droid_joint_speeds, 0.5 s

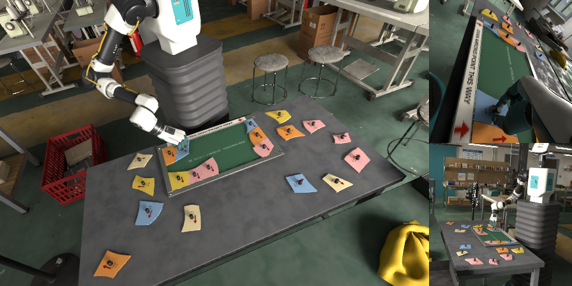R joints -34 38 123 52 -50 -34, 253 -267 30, 0 3 -100, 70 71 2, 3, tips 15 34 124, 16 60 126, 7 44 66, -10 41 58, -22 41 52. Torso joints 445. Base. Camera 914 -512 737, -58 37 -72, 64 76 -13

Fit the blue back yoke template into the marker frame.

[-0.06, 0.14, 0.11, -0.01, 0.05, 0.16, 0.81, 0.000, -0.021, 0.000, -0.002, 0.023, 0.001, -0.001, -0.001, 0.012, 0.000, -0.001, 0.010, 0.000, -0.001, 0.009, 0.000, 0.000, 0.000, 0.000]
